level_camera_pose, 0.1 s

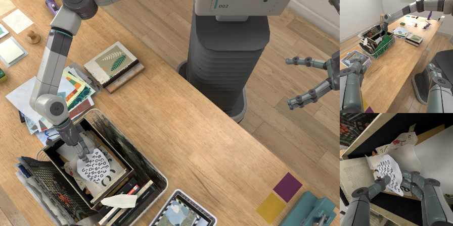R -314 994 262, 28 84 -47, -42 54 73, 23, tips 0 -21 146, 12 20 147, -12 19 147. L 345 656 385, -84 54 8, 16 10 98, 126, tips 0 75 145, 12 -74 147, -12 -74 147. Camera 1847, 0 92 40, 100 0 0
R421749315528584453458554573023t500500500i500500500m500500500 L586664346416554508516510598126t500500500i500500500m500500500

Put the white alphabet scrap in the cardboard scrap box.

R420744317528584453458554573024
